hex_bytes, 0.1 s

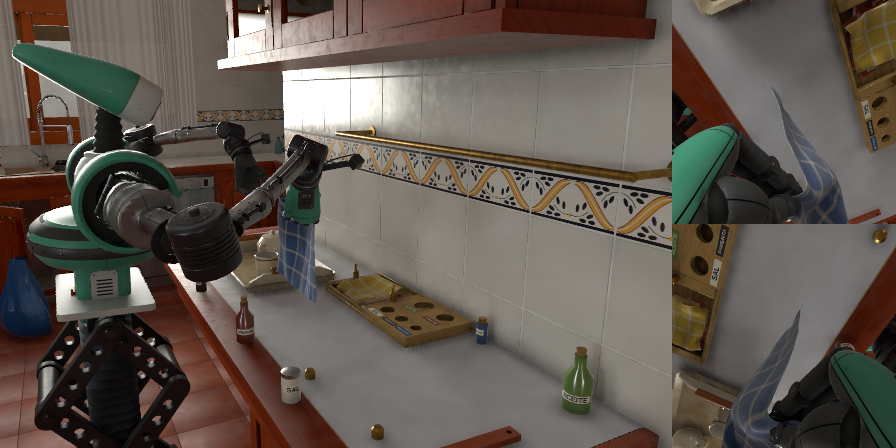R -70 262 1251, -17 22 96, 4 98 -22, 0, tips 13 44 124, 21 50 126, 4 48 126, -13 47 122, -28 49 109. L -170 257 1450, 64 22 -74, 15 -98 -16, 0, tips 16 -47 123, 23 -53 127, 5 -45 124, -13 -47 122, -27 -49 109. Base. Camera 591, 0 23 97, 100 1 0

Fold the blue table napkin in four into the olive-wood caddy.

7EB86C7E97D67EC82EFFF8008008008008008008008008008008008008008008007D279F82D8158057DCFFF800800800800800800800800800800800800800800800800800800
